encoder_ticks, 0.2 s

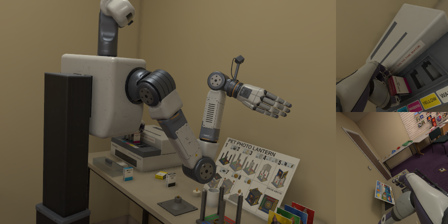R joints 28 13 17 141 120 105 -94, 368 -523 524, 66 -66 -36, -71 -71 0, 96, tips 15 -12 123, 21 106 124, 4 106 125, -13 107 122, -28 104 102. L joints 42 32 -16 58 29 -58 -18, 705 463 178, 4 29 -96, -99 16 1, 28, tips 15 -17 124, 15 -75 125, 6 -45 63, -10 -42 56, -22 -42 51. Torso joints 850. Base. Camera -704 -888 632, 78 61 -15, 63 -78 7
2363,2197,2245,3653,3416,3246,983,96,15,-12,123,21,106,124,4,106,125,-13,107,122,-28,104,102,2527,2412,1862,2710,2375,1391,1844,28,15,-17,124,15,-75,125,6,-45,63,-10,-42,56,-22,-42,51,850,0,0,2048

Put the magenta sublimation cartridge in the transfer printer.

2362,2198,2245,3653,3416,3246,983,96,15,-12,123,21,106,124,4,106,125,-13,107,122,-28,104,102,2525,2409,1862,2702,2374,1402,1843,13,15,-34,121,17,-59,122,6,-45,63,-10,-41,57,-22,-42,51,850,0,0,2048
